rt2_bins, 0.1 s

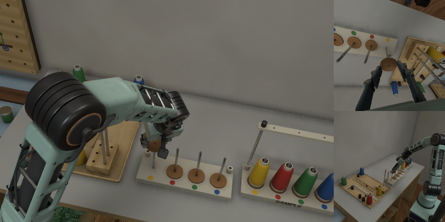R 471 -185 176, 35 19 -92, -46 89 1, 53. Base. Camera -209 -309 1028, 69 10 -72, 20 -98 6

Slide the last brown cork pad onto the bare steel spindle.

0 129 128 121 128 128 128 165 128 128 128
